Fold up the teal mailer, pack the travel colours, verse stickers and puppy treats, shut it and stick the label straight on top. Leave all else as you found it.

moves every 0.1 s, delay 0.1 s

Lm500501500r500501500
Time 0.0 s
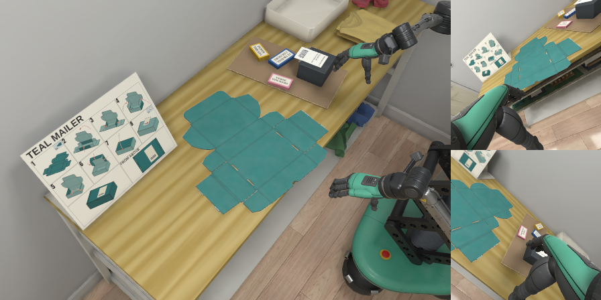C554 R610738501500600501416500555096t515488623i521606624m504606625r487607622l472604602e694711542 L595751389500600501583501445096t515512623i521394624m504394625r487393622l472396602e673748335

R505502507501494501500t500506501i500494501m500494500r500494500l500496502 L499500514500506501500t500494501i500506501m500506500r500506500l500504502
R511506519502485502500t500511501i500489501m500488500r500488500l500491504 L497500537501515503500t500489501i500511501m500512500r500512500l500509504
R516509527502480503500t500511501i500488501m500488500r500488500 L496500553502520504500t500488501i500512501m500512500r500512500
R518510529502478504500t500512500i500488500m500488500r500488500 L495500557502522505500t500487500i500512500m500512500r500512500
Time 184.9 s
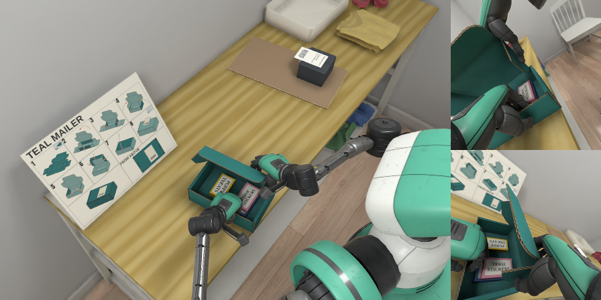C554 R529753405487598513454482587056t515513624i520587625m504580625r487576622l473579609e616729425 L510775387510598517451520415004t515465624i521447625m504445625r488443622l472441609e491733276

Lt500495500m500504500r500505500l500505500
Lt500497499m500500499r500507500l500507500
Lt501490496i500506498m500501499r500506500l500506500
Lt502482493i499510496m500503498r500503499l501501500
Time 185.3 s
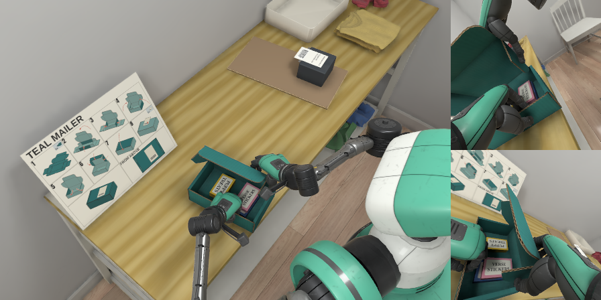C554 R529753405487598513454482587055t515513624i520587625m504580625r487576622l473579609e616729425 L511775387510598517451520415001t515464625i521449625m504447624r487449623l471447610e491733276

Lt502479491i499510495r501504498l502502499
Lt502479492i499510496m500504499
Ll501502499
Lr500503498
Ll500501500
hold
R501500500
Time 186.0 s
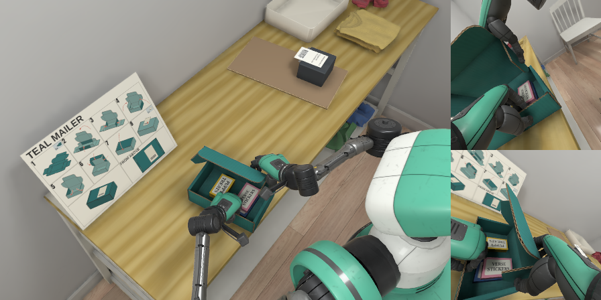C554 R529753405487598513454482587055t515513624i520587625m504580625r487576622l473579609e616729425 L510775387510598517450519415000t515462624i521450625m504449625r487449622l472447610e491733276

R506498502
R512495504 L501500501
R511494507502499501500i501498500 L504500503499497500500
R507496509504498503500t500498500i501498500m500503500r500506500l500506500 L508500506499493500500
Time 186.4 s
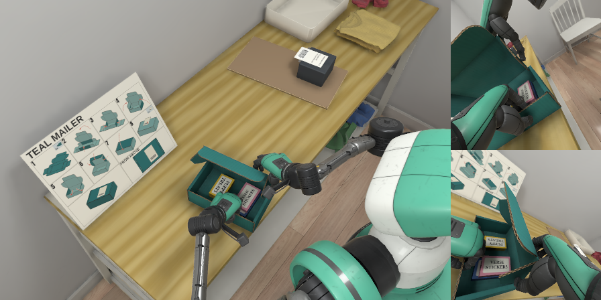C554 R532752406487598513453482587053t515514624i520584625m504580625r487576622l473579609e620728427 L511775387510598517451519415000t515462624i521450625m504449625r487449622l472447610e491734276

R506498512505496503500 L510500509500491500500
R506498515505495503500 L512500511501490500500m501503498l501502499
R506497518504494504500 L514501513501488500500
R506497520504493504500r500501500 L514501514500487500500
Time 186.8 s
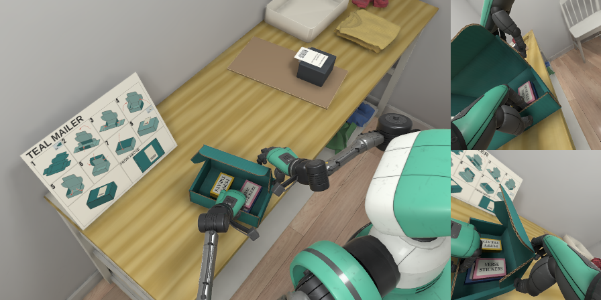C554 R534751412481596519449474582055t515512624i521582625m504582625r487582622l473585609e628727430 L515775391507598518463519409000t515462624i521450625m504449624r487449621l472447609e493737278

R505498521504492504500 L514501515500487500500
R504498523504491504500e532492507 L514501517500486501500
R502498524503490505500e533492506 L513502519500485501500
R501498526503490505500e532494503 L513502521500484500500
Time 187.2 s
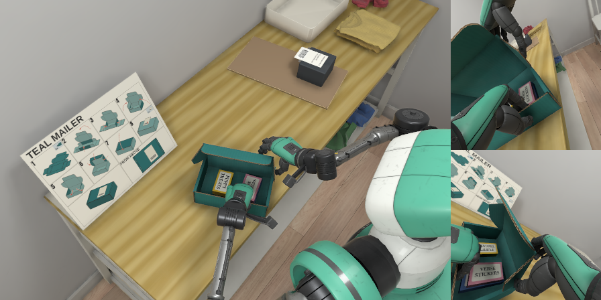C554 R536750422473594523441465573056t515512624i521582625m504582625r487583622l473585609e642724433 L521775398503598518481519404000t515463624i521450625m505449624r487449621l472447609e497747285

R500498527503490505500e530495501 L512502522500484500500
R499497527503490506500e528494500 L511502522500484500500
R498498526502491506500t501500500e525495499 L510502522500484500500
R496498526502491506500e520495498 L509502523500485500500
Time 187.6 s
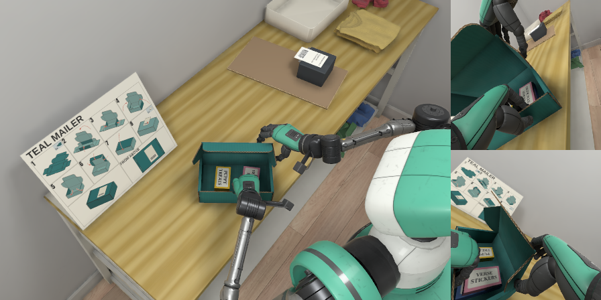C554 R535749433463590522434458562056t514511624i521582625m504582625r487583622l473585609e653722433 L525774407500598519504519402000t515463624i521450625m505449624r487449621l472447609e505758297

R495497525502491506500 L507503523500485501500
R494498525502491506500t502500500 L506503522500485501500
R494498523501491507500 L504503521500486500500
R493498522501492507500 L503503520500487500500
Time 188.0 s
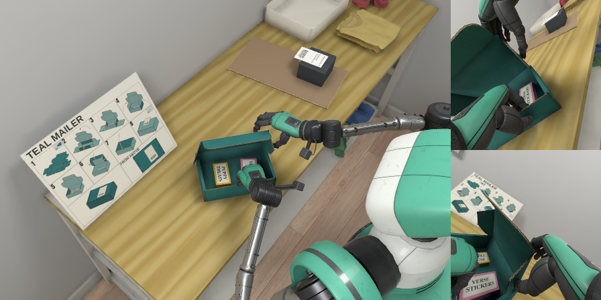C554 R533748444453586519430450551056t515511624i521582625m504582625r487583622l473585609e659721432 L528774416495598519525519405000t515463624i521450625m505449624r487449621l472447609e513763309

R493498520501494506500 L502503519500488501500
R493497517501495506500 L501503517500489501500
R494497514501496507500 L500503515500490500500
R495498512500497506500 L499503512500492500500
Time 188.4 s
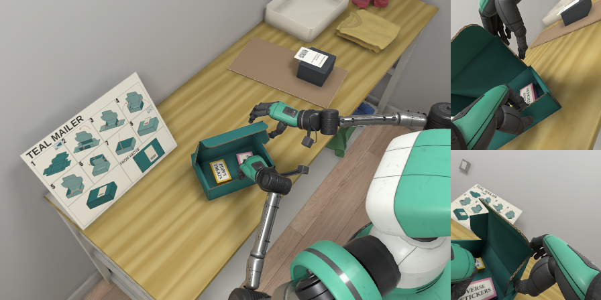C554 R530747452444581516430443543057t515511624i521582625m504582625r487583622l473585609e660721432 L528774424492598518540519411000t515463624i521450625m505449624r487449621l472447609e519765318

R497499507 L499503508500495500500
R498499502500500502500
Rt501501500
R500500500500500500500
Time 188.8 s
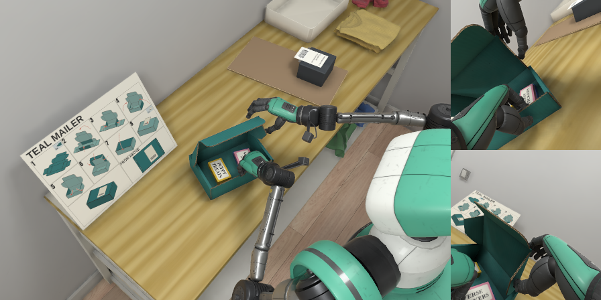C554 R528746455439578515432440542056t515511624i521582625m504582625r487583622l473585609e659722432 L528774427492598518545520413000t515463624i521450625m505449624r487449621l472447609e520765321

hold
hold
R511500514t500501500 L499500500498500500500
R522500527 L499496501496500499500
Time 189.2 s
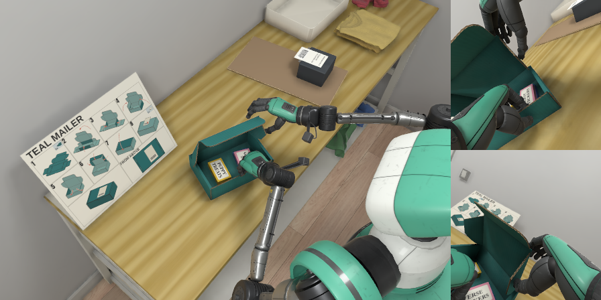C554 R529746455440578514432440541056t516511624i521582625m504582625r487583622l473585609e661721432 L528774427492598518545520413000t515462624i521450625m505449624r487449621l472447609e520765321

R523499525 L497491504494500497500
R518499513t499500500 L497487506491499495500
R509499505 L495484508489499494500
R503500501 L494481510487500493500t502481492i498511495e493481536
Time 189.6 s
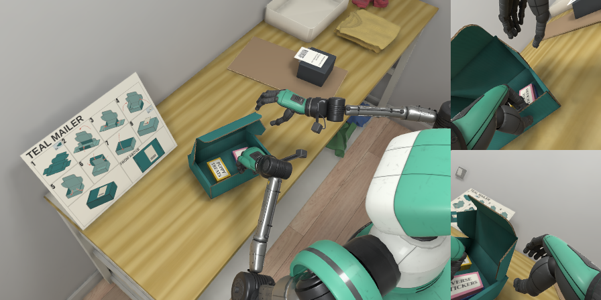C554 R537746464440578515432440542056t515512624i521582625m504582625r487583622l473585609e667717431 L527770428497600507547507412000t516462624i521449625m505449624r487449621l472448609e520762331

L493480512486500492500e487474537
L493481513486500492500e486470536
Re500497501 L494482513487500493500e488469532
L494484512488500494500e490469528
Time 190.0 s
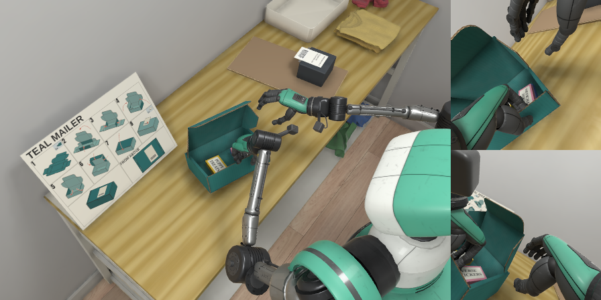C554 R537746464440579515432440542056t515512624i521582625m504582625r487583622l473585609e667717431 L525763433508599486546484413000t515462624i519449625m505449624r487449621l472448609e515750346

L493486512489500494500e492470524
L494489511490500494500e493471521
L495491509492500495500e495476516
L496493507494500497500e498481512
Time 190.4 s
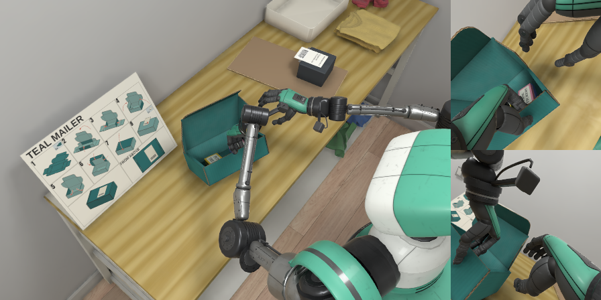C554 R538746464440579515432440541056t515512624i521582625m504582625r487583622l473585609e667717431 L522758437517594470543465417000t515462624i519449625m505449624r487449621l472448609e512738355

L497496504
L499498501
hold
hold
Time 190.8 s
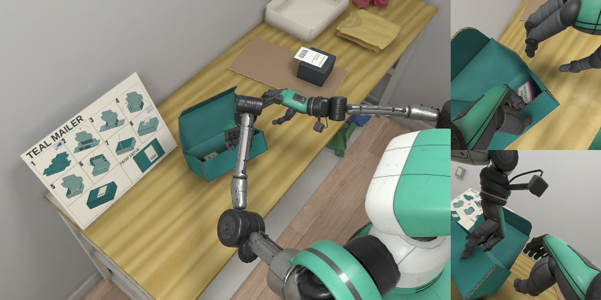C554 R538746464440579515432440541056t515512624i521582625m504582625r487583622l473585609e667716431 L521756438519592466542461418000t515462624i519449625m505449624r487449621l472448609e512735357

hold
hold
R500499499
R500498499 L501499500t502482493i500512495r501502499l499500500
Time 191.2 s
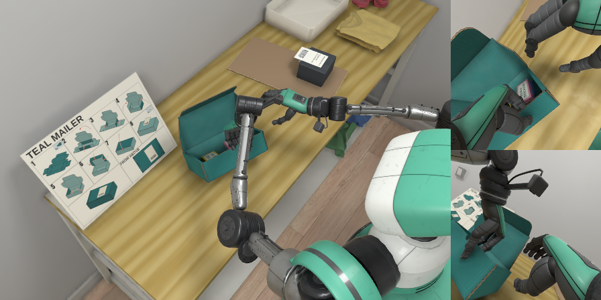C554 R538746464440579515432440541056t515512624i521582625m504582625r487583622l473585609e667716431 L521756438519592466542461418000t515462624i519449625m505449624r487449621l472448609e512735357

hold
hold
hold
L502502496503500502500r500501500l501501500
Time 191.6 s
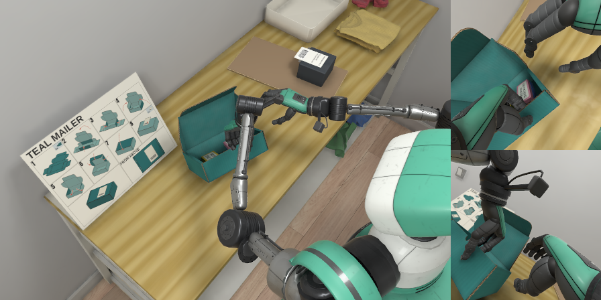C554 R537746464440579515432440541056t515512624i521582625m504582625r487583622l473585609e667716431 L521756438519592466542461418000t515462624i519449625m505449624r488449621l471448609e512735357

L504506491507500504500e490512484
L506510487510500506500e488518476
L507513485512500507500e490522471
L508515485514500508500t501482494r501502499
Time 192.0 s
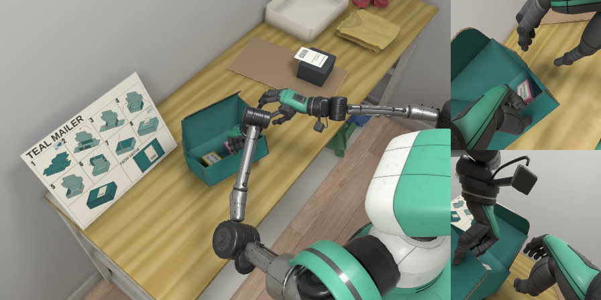C554 R537746464440579515432440541056t515512624i521582625m504582625r487583622l473585609e667716431 L524760434511597480545477414000t515462624i519449625m505449624r487449622l472448609e508743347

L507516485514499508500
L507517486514500508500
L506517488514500508500
L505516490512500507500
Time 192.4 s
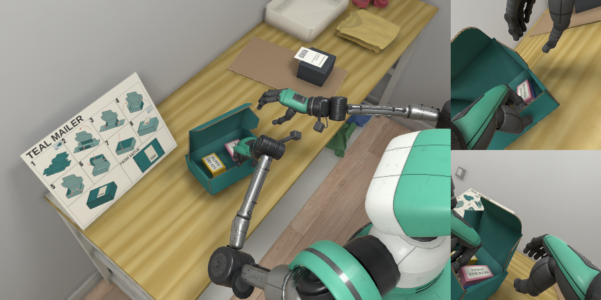C554 R538746464440579514432440541056t515512624i521582625m504582625r487583622l473585609e667716431 L526768429499600501546502411000t515462624i519449625m505449624r488449622l472448609e506751333

L504514491510500506500
L503511494508500505500
L503508496506500503500
L502505497505500502500
